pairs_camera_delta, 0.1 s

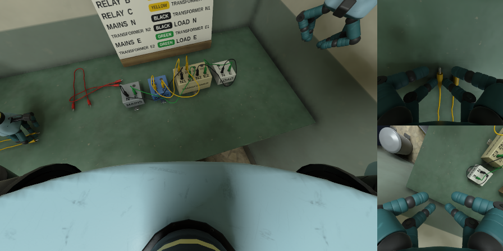R 333 -222 380, 0 38 93, -73 -63 26, 33, tips 19 -24 109, 19 24 109, -19 17 131, -19 -17 131. L -663 32 612, 0 38 92, 26 89 -37, 32, tips 19 24 109, 19 -24 109, -19 -12 130, -19 11 130. Base. Head 0 68. Camera 592, 0 -38 -93

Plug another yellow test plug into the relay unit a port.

R: position x=-1 y=-1 z=+0 index index_x=+0 index_y=+0 index_z=+0 middle middle_x=+0 middle_y=+0 middle_z=+0 ring ring_x=+0 ring_y=+0 ring_z=+0 | L: position x=+24 y=-9 z=-18 rotation rx=-0.1 ry=+0.9 rz=+0.7 grip=-1 thumb thumb_x=+0 thumb_y=+0 thumb_z=+0 index index_x=+0 index_y=+0 index_z=+0 middle middle_x=+0 middle_y=+7 middle_z=-2 ring ring_x=+0 ring_y=-7 ring_z=-2 | base forward=+0 left=+0 turn_left=+0.0 | head pan=-0.1 tilt=+0.0
